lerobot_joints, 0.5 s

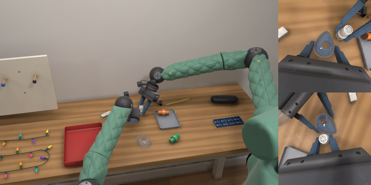R joints -48 107 39 106 -57 53 -51, 729 -474 36, 22 50 -84, 91 -41 0, 30. L joints 83 -1 -85 80 -100 58 3, 762 -412 17, 12 -57 -81, -98 -22 0, 68. Torso joints 476. Camera 170 696 1029, 36 -74 -56, -90 -43 -1
{"right_j1.pos": -47.5, "right_j2.pos": 106.5, "right_j3.pos": 38.7, "right_j4.pos": 105.7, "right_j5.pos": -56.6, "right_j6.pos": 53.4, "right_j7.pos": -50.8, "right_grip.pos": 28, "left_j1.pos": 82.9, "left_j2.pos": -0.9, "left_j3.pos": -84.5, "left_j4.pos": 80.0, "left_j5.pos": -100.2, "left_j6.pos": 58.1, "left_j7.pos": 3.3, "left_grip.pos": 62, "t1.pos": 476.2}

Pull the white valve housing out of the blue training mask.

{"right_j1.pos": -47.7, "right_j2.pos": 106.6, "right_j3.pos": 38.6, "right_j4.pos": 105.7, "right_j5.pos": -56.6, "right_j6.pos": 53.3, "right_j7.pos": -50.9, "right_grip.pos": 16, "left_j1.pos": 82.8, "left_j2.pos": -1.0, "left_j3.pos": -84.7, "left_j4.pos": 80.0, "left_j5.pos": -100.4, "left_j6.pos": 58.0, "left_j7.pos": 3.6, "left_grip.pos": 83, "t1.pos": 476.1}
